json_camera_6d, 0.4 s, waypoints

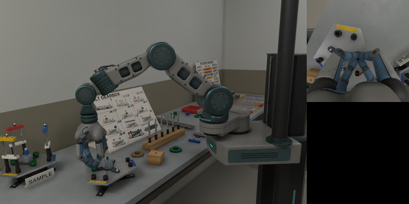R -222 225 888, 4 98 22, -72 -12 68, 7, tips 0 -13 155, 13 0 155, 0 13 155, -13 0 155. Base. Camera 492, -4 -98 -22
{"arm": {"position": [-0.222, 0.225, 0.888], "rotation": [-0.693, 0.183, -0.697, -0.720, -0.123, 0.683], "gripper": 0.007, "thumb": [0.000, -0.013, 0.155], "index": [0.013, 0.000, 0.155], "middle": [0.000, 0.013, 0.155], "ring": [-0.013, 0.000, 0.155]}, "base": [0.000, 0.000, 0.000]}

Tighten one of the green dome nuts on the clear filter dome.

{"arm": {"position": [-0.223, 0.230, 0.890], "rotation": [-0.990, 0.011, 0.139, 0.133, -0.221, 0.966], "gripper": 0.000, "thumb": [0.000, 0.002, 0.146], "index": [-0.011, 0.000, 0.139], "middle": [0.000, -0.012, 0.139], "ring": [0.011, 0.000, 0.139]}, "base": [0.000, 0.000, 0.000]}
